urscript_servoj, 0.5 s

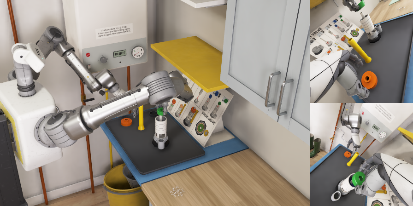R joints 112 55 -126 91 -16 34 111, 643 -93 210, -1 0 -100, 26 97 0, 40, tips 14 22 134, 26 78 135, 7 78 135, -11 47 60. L joints 89 67 -115 121 39 -23 61, 600 173 64, 0 0 -100, -71 70 0, 77, tips 11 -4 134, 26 -97 136, 7 -98 136, -11 -43 71. Torso joints 771. Base. Camera -329 -1413 1224, 50 70 -51, 82 -58 0
servoj([1.9504, 0.9634, -2.2056, 1.5877, -0.2715, 0.5857, 1.9448]) # right
rq_move(156) # right
set_thumb([0.014, 0.022, 0.134]) # right
set_index([0.026, 0.078, 0.135]) # right
set_middle([0.007, 0.078, 0.135]) # right
set_ring([-0.011, 0.047, 0.060]) # right
servoj([1.5564, 1.1723, -2.0149, 2.1055, 0.6757, -0.4033, 1.0692]) # left
rq_move(66) # left
set_thumb([0.011, -0.004, 0.134]) # left
set_index([0.026, -0.097, 0.136]) # left
set_middle([0.007, -0.098, 0.136]) # left
set_ring([-0.011, -0.043, 0.071]) # left
set_torso([0.771])
set_base([0.000, 0.000, 0.0000])

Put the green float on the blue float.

servoj([1.9503, 0.9364, -2.1983, 1.5745, -0.2645, 0.5736, 1.9558]) # right
rq_move(192) # right
set_thumb([0.014, 0.033, 0.132]) # right
set_index([0.025, 0.073, 0.134]) # right
set_middle([0.007, 0.073, 0.134]) # right
set_ring([-0.011, 0.046, 0.060]) # right
rq_move(65) # left
set_base([0.000, 0.000, -0.0001])
